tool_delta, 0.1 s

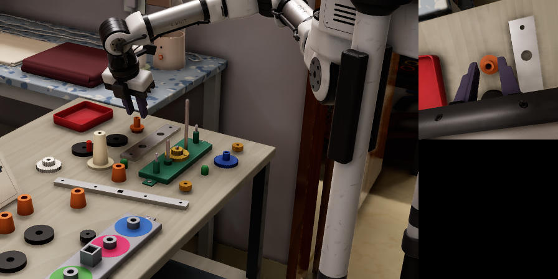R -148 659 1546, 17 92 34, 89 1 -46, 28. Base. Camera 716, 2 43 90, 100 -4 0

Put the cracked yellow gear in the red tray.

R509512461500497500511
